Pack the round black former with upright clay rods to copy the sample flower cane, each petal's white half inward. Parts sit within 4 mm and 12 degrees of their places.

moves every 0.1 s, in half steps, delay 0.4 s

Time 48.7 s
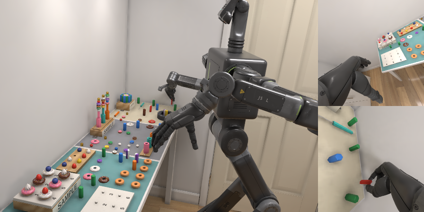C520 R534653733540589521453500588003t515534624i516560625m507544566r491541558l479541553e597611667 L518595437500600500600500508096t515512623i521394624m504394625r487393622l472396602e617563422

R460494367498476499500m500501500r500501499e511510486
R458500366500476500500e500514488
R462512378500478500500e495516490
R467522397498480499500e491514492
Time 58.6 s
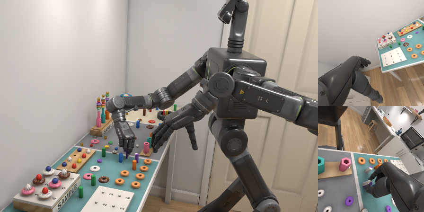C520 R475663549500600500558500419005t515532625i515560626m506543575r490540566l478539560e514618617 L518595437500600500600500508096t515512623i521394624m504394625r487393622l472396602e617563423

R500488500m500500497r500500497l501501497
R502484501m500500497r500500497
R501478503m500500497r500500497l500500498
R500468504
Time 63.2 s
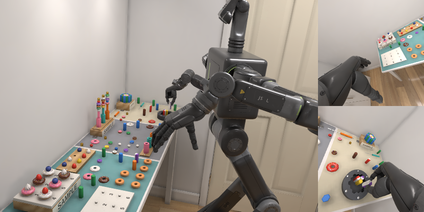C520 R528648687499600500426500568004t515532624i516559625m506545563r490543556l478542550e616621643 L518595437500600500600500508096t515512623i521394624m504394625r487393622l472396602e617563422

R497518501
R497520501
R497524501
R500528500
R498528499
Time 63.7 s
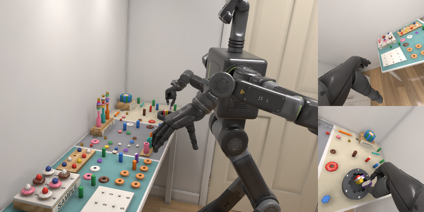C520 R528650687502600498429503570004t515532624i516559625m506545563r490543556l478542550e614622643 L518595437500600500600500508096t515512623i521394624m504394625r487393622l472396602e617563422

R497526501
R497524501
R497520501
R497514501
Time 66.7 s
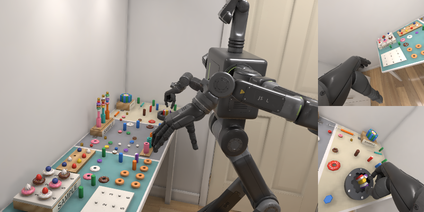C520 R527652685501600498427502568011t515528624i515565626m507543573r490541565l479539557e614622642 L518595437500600500600500508096t515512623i521394624m504394625r487393622l472396602e617563422

R458500366499440502500
R457500368497440501500
R457500368497440501500
R457500368499442502500
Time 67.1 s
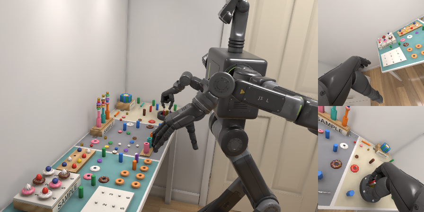C520 R521649666501600499410502545011t515528624i515565626m507543574r490540566l478539559e616621642 L518595437500600500600500508096t515512623i521394624m504394625r487393622l472396602e617563422

R457500368499442502500
R458500366499440502500
R459498369497442501500e395530515
R457500368497442501500e382534498
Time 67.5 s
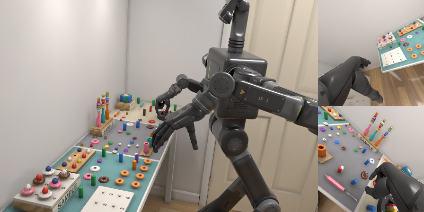C520 R513649638501600499400501503011t515528624i515565626m507543574r490540566l478539559e610621648 L518595437500600500600500508096t515512623i521394624m504394625r487393622l472396602e617563422

R455500367499440502500e373534481
R455500367499440502500e369532464
R455498367500440500500e370528448
R457498368500440500500e374520434
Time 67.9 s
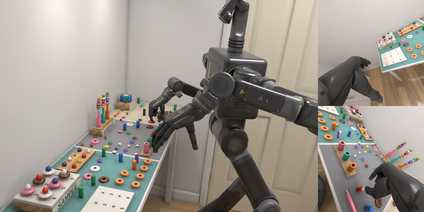C520 R505649610501600499408500461011t515528624i515565626m507543574r490540566l478539559e592626653 L518595437500600500600500508096t515512623i521394624m504394625r487393622l472396602e617563422

R457498368497442501500
R457500368497442501500
R460502379499446502500
R464508398500454500500
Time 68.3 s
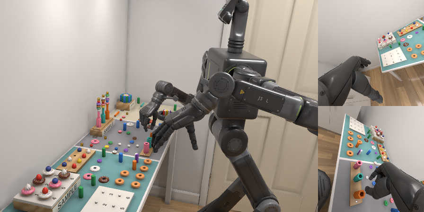C520 R495649579501600500437501423011t515528624i515565626m507543574r490540566l478539559e558634642 L518595437500600500600500508096t515512623i521394624m504394625r487393622l472396602e617563422

R473514422498466499500
R480518448497478501500
R488516474499488502500
R494508491
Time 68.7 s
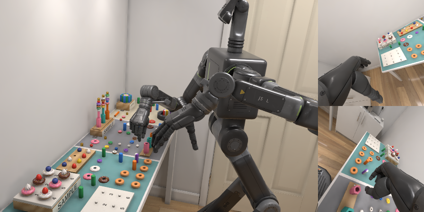C520 R488650555500600500468500405011t515528624i515565626m507543574r490540566l478539559e541634630 L518595437500600500600500508096t515512623i521394624m504394625r487393622l472396602e617563423

R498500499
hold
hold
hold
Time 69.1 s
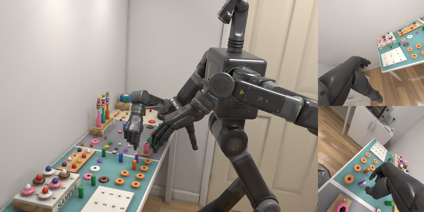C520 R484653543500600501486501401011t515528624i515565626m507543574r490540566l478539559e532632621 L518595437500600500600500508096t515512623i521394624m504394625r487393622l472396602e617563423

hold
R500498504
hold
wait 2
R501500498498502499500t500498500i500502500
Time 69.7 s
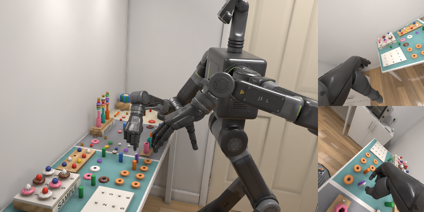C520 R484653542500600500486500401011t515528624i515565626m507543574r490540566l478539559e532632621 L518595437500600500600500508096t515512623i521394624m504394625r487393622l472396602e617563423

R502502497498504499500t500497500
R503510495500506500500i500502500
R504520493500506500500
R503532495e520512491
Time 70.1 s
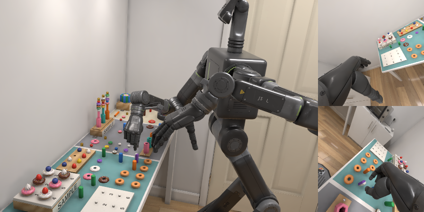C520 R485653543500600500486500401011t515528624i515565626m507543574r490540566l478539559e533632621 L518595437500600500600500508096t515512623i521394624m504394625r487393622l472396602e617563423

R500540500
R499536502
R499524502
R499512502
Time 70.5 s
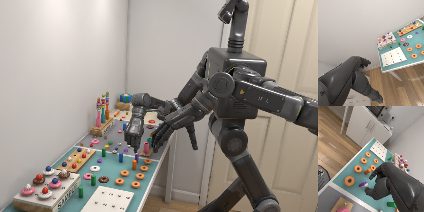C520 R486656541500600500482500402015t515525624i515567626m507543574r490540566l478539559e534633620 L518595437500600500600500508096t515512623i521394624m504394625r487393622l472396602e617563423

hold
hold
Rt500504500i500496500
Rt500506500i500494500
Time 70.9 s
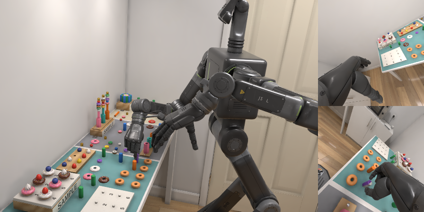C520 R486663541500600500482500402015t515525624i515568626m507543574r490540566l478539559e537634620 L518595437500600500600500508096t515512623i521394624m504394625r487393622l472396602e617563423

Ri500494500
Rt500505500i501494500
Rt500504500i501494500
Rt500504500i501494500
Rt500503499i500496498
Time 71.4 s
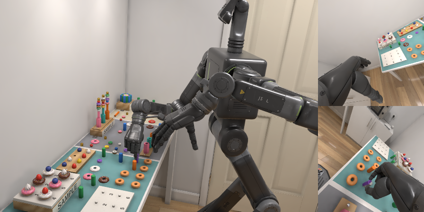C520 R486663541500600500482500402009t515529624i515563626m507543574r490540566l478539559e538635620 L518595437500600500600500508096t515512623i521394624m504394625r487393622l472396602e617563423

Rt501508498i501492497m500500498r500501498l501500498
Rt501509497i501491497m500500497r500500497
R499496502t501510497m500500497r500500497l501500497
R499492502i502491497m500500497r500500497
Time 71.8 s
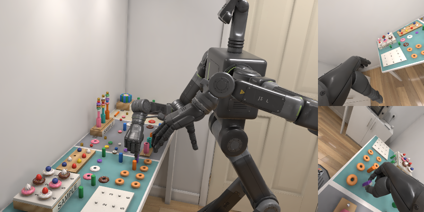C520 R486663541500600500482500402005t515532625i516559627m507543574r490540566l478539559e538635620 L518595437500600500600500508096t515512623i521394624m504394625r487393622l472396602e617563423

R497488501i502490497m500500497r500500497l500500498
R496486502m500500497r500500497l500500498
R499478502
R499470502m500500497r500501497l500501498
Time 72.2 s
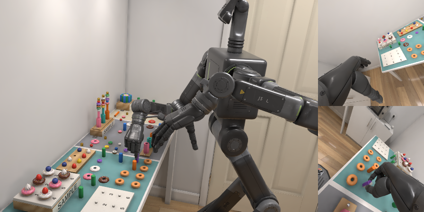C520 R486662541500600500482500402004t515533624i516559626m507544571r490540563l479539556e538635620 L518595437500600500600500508096t515512623i521394624m504394625r487393622l472396602e617563423

R500458504
R501446510500502500500m500500497r500501498l500501498
R505438529500508500500
R512436552500512500500m500501497r499501498l500501498
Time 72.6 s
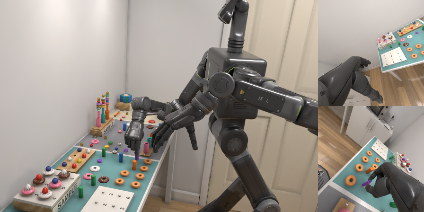C520 R486659541500600500482500402004t515533624i516559626m507544568r490540560l479540554e537634620 L518595437500600500600500508096t515512623i521394624m504394625r487393622l472396602e617563423

R520452583501518498500
R525474605501522498500e549502570
R530492619501526498500r500502499e572502585
R535498627500528500500e586494593
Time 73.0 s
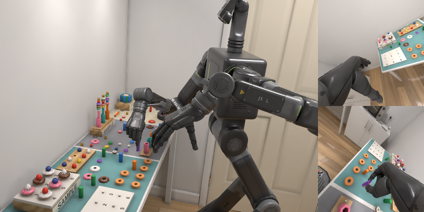C520 R486647545500600500479500402004t515533624i516559626m507544565r490541557l478541552e534632621 L518595437500600500600500508096t515512623i521394624m504394625r487393622l472396602e617563423

R534500631500528500500e593484597
R534500631501528498500e600474592
R532502630501530498500e607464585
R532502630501530498500e615456573
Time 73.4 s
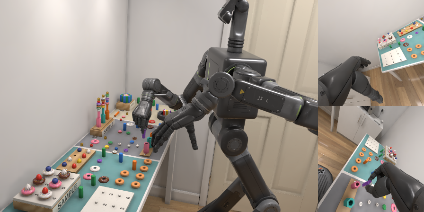C520 R492642567500600500462500407004t515533624i516559626m507545563r490543556l478542551e543632636 L518595437500600500600500508096t515512623i521394624m504394625r487393622l472396602e617562423

R532502630501528498500e617452558
R531500632500528500500e618454537
R531500632500530500500e615460515
R531502632501530498500e605470497
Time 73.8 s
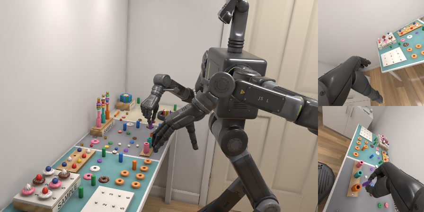C520 R500642595500600500443500418004t515533624i516559626m507545563r490543556l478542551e565627655 L519595437500600500600500508096t515512623i521394624m504394625r487393622l472396602e617563423

R533502633501530498500e592476484
R531502632501528498500e575482481
R531502632501530498500
R533504633501530498500
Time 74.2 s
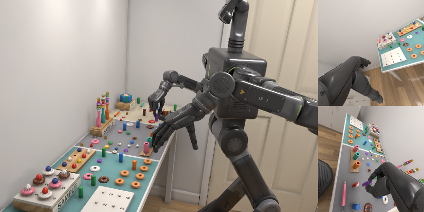C520 R507642622499600499427499431004t515533624i516559626m507545563r490543556l478542551e590618664 L519595437500600500600500508096t515512623i521394624m504394625r487393622l472396602e617563423

R533504633501530498500t502509498
R531504625501528498500
R528514611500526500500
R521524588500520500500
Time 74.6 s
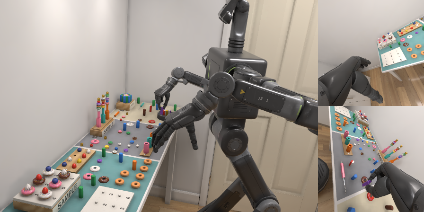C520 R515642650500600499414500448004t515533624i516559626m507545563r490543556l478542551e606613660 L518595437500600500600500508096t515512623i521394624m504394625r487393622l472396602e617562422

R514528561501514498500
R507522537501508498500
R503512518
R500504504
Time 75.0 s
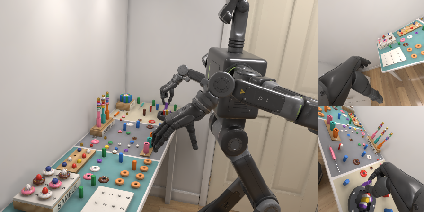C520 R521644674500600499406499465004t516532625i516559626m507545563r490543556l478542551e612611658 L518595437500600500600500508096t515512623i521394624m504394625r487393622l472396602e617562422

hold
hold
hold
hold
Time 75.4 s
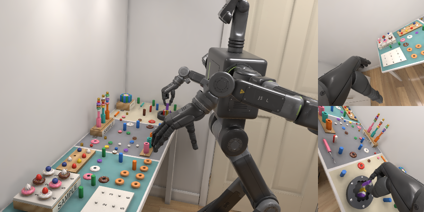C520 R523648682500600499405500470004t516532625i516559626m507545563r490543556l478542551e612612658 L518595437500600500600500508096t515512623i521394624m504394625r487393622l472396602e617562422

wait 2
R497500498
hold
R498498499
hold
R497502501500502500500
R494510501501502498500
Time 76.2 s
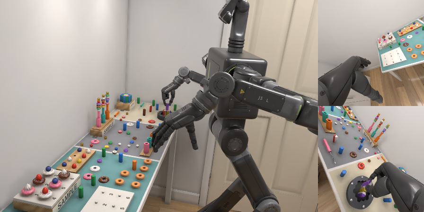C520 R523648681500600499405500470004t516532625i516559626m507545563r490543556l478542551e612612658 L518595437500600500600500508096t515512623i521394624m504394625r487393622l472396602e617562422

R493516500500502496500
R494516501
R497518501
R498522499
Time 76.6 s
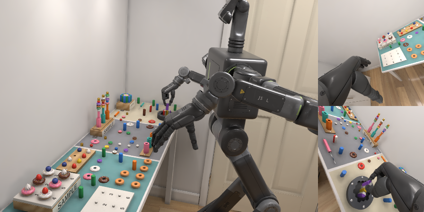C520 R523648681500600499404500471004t516532625i516559626m507545563r490543556l478542551e612612657 L518595437500600500600500508096t515512623i521394624m504394625r487393622l472396602e617562422

R498526499
R498526499
R497526501
R497524501
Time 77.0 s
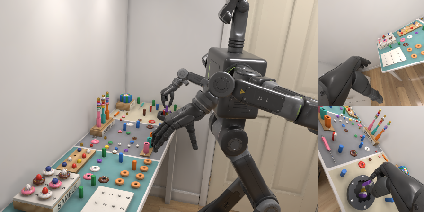C520 R523651681502600499404502471004t516532625i516559626m507545563r490543556l478542551e611613658 L518595437500600500600500508096t515512623i521394624m504394625r487393622l472396602e617562422

R497522501
R498518503
R498512503
R496508502
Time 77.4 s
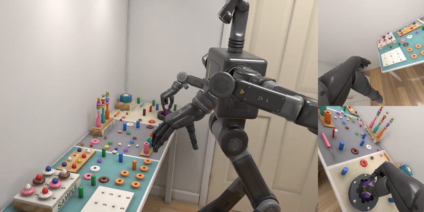C520 R522658681502600500404502471004t516532625i516559626m507545563r490543556l478542551e611615656 L518595437500600500600500508096t515512623i521394624m504394625r487393622l472396602e617562422

hold
hold
hold
Rt500505499i500496499
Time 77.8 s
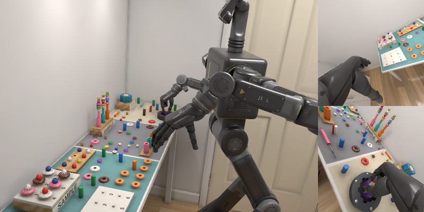C520 R522661682502600500404502471004t516532625i516559626m507545563r490543556l478542551e610615655 L518595437500600500600500508096t515512623i521394624m504394625r487393622l472396602e617562422

Rt500501500i500499500
Rt500499500i500501500
Rt500498500i500502500
Rt500498500i500502500
